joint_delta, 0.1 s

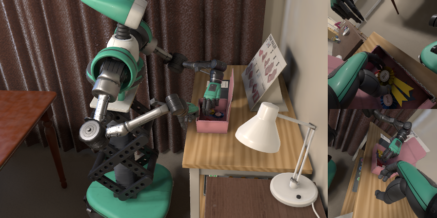R joints -12 58 29 125 -76 81 130, 359 -275 939, 6 16 -98, 31 93 18, 31, tips 15 24 124, 24 70 125, 6 70 125, -10 40 66, -22 39 59. L joints 53 17 -48 90 75 -87 -52, 448 -36 861, -1 0 -100, 27 96 0, 51, tips 15 -14 124, 24 -80 125, 7 -80 125, -10 -42 56, -22 -41 51. Torso joints 234. Base. Camera 475 -1549 1798, -14 84 -52, 99 13 -5

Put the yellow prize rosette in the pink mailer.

R500499500500500500499501t500500500i500501500r500500500l501500500 L478504492488487525476485t501485498i499507499m500507498r500500500l501501501 B500500500
